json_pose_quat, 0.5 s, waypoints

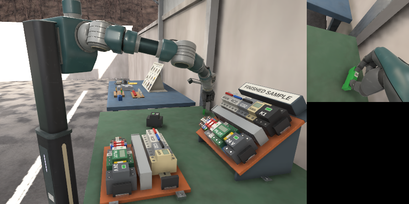R 657 -408 51, 0 0 -100, 97 24 0, 9, tips 15 29 124, 15 62 125, 7 44 64, -10 41 57, -22 41 52. Base. Camera -467 -792 390, 79 55 -27, 57 -82 0
{"arm": {"position": [0.657, -0.408, 0.051], "rotation": [0.001, 0.616, 0.788, -0.002], "gripper": 0.009, "thumb": [0.015, 0.029, 0.124], "index": [0.015, 0.062, 0.125], "middle": [0.007, 0.044, 0.064], "ring": [-0.010, 0.041, 0.057], "little": [-0.022, 0.041, 0.052]}, "base": [0.000, 0.000, 0.000]}

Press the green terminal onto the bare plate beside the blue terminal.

{"arm": {"position": [0.608, -0.374, 0.095], "rotation": [0.001, 0.477, 0.879, -0.001], "gripper": 0.000, "thumb": [0.017, 0.045, 0.119], "index": [0.018, 0.047, 0.120], "middle": [0.007, 0.045, 0.063], "ring": [-0.010, 0.042, 0.056], "little": [-0.021, 0.042, 0.051]}}
